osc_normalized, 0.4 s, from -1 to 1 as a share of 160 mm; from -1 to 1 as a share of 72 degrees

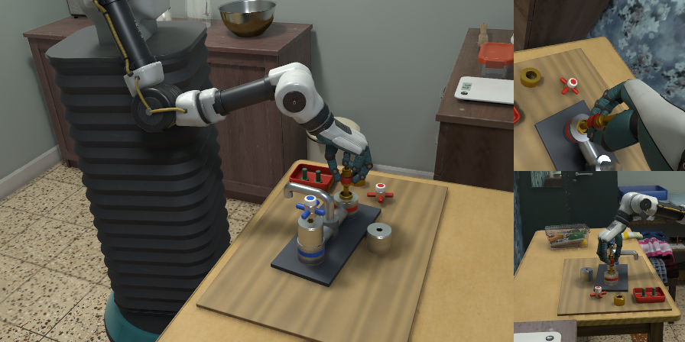R 522 -301 117, -1 -1 -100, 99 14 -1, 19, tips 15 29 125, 23 62 125, 6 63 126, -10 43 56, -22 42 51. Base. Camera 512 -1253 682, -16 85 -50, 99 15 -7

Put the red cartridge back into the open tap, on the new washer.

[0.004, 0.000, -0.058, 0.000, 0.000, 0.000, 0.91, 0.000, 0.000, 0.000, 0.000, 0.000, 0.000, 0.000, 0.000, 0.000, 0.000, 0.000, 0.000, 0.000, 0.000, 0.000, 0.000, 0.000, 0.000]
